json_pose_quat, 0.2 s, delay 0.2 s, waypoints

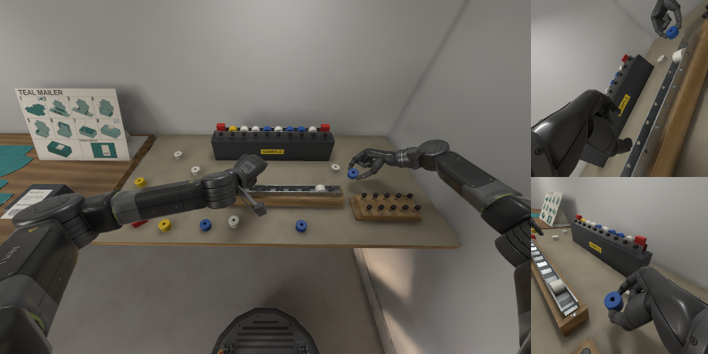R 580 -333 88, -9 54 -84, 88 43 18, 17, tips 15 24 124, 16 68 125, 6 44 66, -10 41 58, -22 41 53. L 523 25 124, 49 -3 -87, -71 57 -41, 32, tips 15 -14 125, 15 -80 126, 6 -43 74, -10 -40 66, -22 -39 60. Base. Head 0 45. Camera 93 -2 586, 68 0 -73, 0 -100 0
{"right": {"position": [0.580, -0.333, 0.088], "rotation": [0.184, -0.487, -0.826, -0.217], "gripper": 0.017, "thumb": [0.015, 0.024, 0.124], "index": [0.016, 0.068, 0.125], "middle": [0.006, 0.044, 0.066], "ring": [-0.010, 0.041, 0.058], "little": [-0.022, 0.041, 0.053]}, "left": {"position": [0.523, 0.025, 0.124], "rotation": [0.219, -0.444, 0.860, -0.128], "gripper": 0.032, "thumb": [0.015, -0.014, 0.125], "index": [0.015, -0.080, 0.126], "middle": [0.006, -0.043, 0.074], "ring": [-0.010, -0.040, 0.066], "little": [-0.022, -0.039, 0.060]}, "base": [0.000, 0.000, 0.000], "head": [-0.001, 0.783]}

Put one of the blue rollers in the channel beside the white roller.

{"right": {"position": [0.557, -0.269, 0.121], "rotation": [0.024, -0.337, -0.929, -0.149], "gripper": 0.003, "thumb": [0.017, 0.043, 0.119], "index": [0.018, 0.051, 0.121], "middle": [0.006, 0.045, 0.063], "ring": [-0.010, 0.041, 0.057], "little": [-0.021, 0.042, 0.051]}, "left": {"position": [0.529, 0.131, 0.119], "rotation": [0.138, -0.616, 0.754, -0.179], "thumb": [0.014, -0.015, 0.125], "ring": [-0.010, -0.041, 0.066], "little": [-0.021, -0.039, 0.060]}, "base": [0.000, 0.001, 0.000], "head": [-0.004, 0.778]}
